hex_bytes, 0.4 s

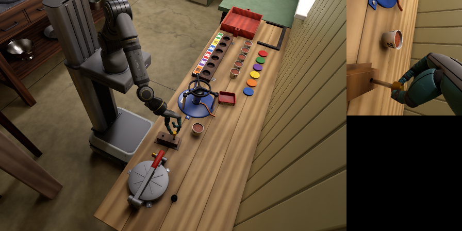R 57 808 486, 15 78 -61, 97 0 24, 6, tips 13 25 104, 13 51 105, 6 37 57. Base. Camera 908, 5 82 58, 100 -6 0

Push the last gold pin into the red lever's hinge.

64668D7177EB8CDB04FFF8008008008008008008018017EE800800800
